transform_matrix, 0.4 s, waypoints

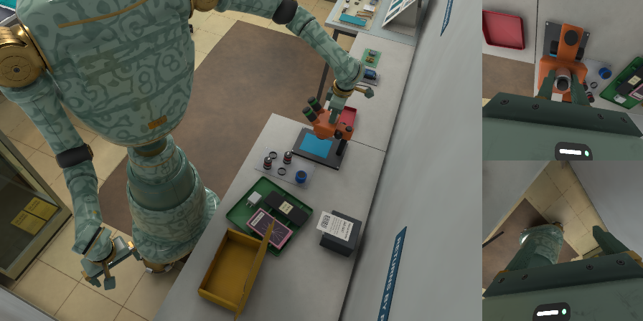R 365 -302 132, 0 0 -100, 0 -100 0, 110. L 369 559 196, 0 0 -100, 44 -90 0, 30. Base. Camera 813 -228 1093, -45 37 -81, 62 79 1
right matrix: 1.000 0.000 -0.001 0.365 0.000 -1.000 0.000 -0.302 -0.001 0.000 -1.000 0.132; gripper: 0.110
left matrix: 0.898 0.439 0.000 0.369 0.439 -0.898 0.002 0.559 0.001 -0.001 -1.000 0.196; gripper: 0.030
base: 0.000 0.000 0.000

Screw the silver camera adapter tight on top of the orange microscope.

right matrix: 1.000 0.000 0.000 0.365 0.000 -1.000 0.001 -0.303 0.000 -0.001 -1.000 0.132
left matrix: 0.950 -0.312 0.001 0.368 -0.312 -0.950 0.001 0.559 0.000 -0.001 -1.000 0.196; gripper: 0.001
